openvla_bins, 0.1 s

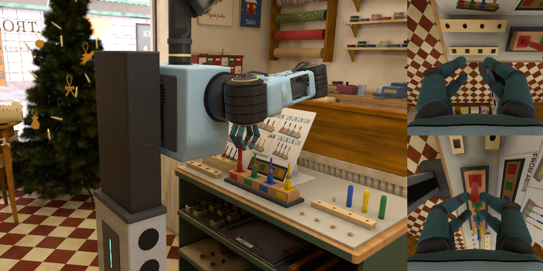R 148 35 1288, -1 98 22, 83 -11 55, 14, tips 19 -15 131, 19 15 131, -19 15 131, -19 -15 131. L 15 -33 1408, -1 98 22, 61 18 -77, 30, tips 18 23 131, 19 -23 131, -19 -23 131, -19 23 131. Base. Camera 481, 1 -97 -23

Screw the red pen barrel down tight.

126 128 127 127 151 133 0 128 131 127 128 124 126 128 124 127 128 132 127 128 128 128 128 128 128 69 128 128 128 128 128 128 128 128 128 128 128 128 128 128 128
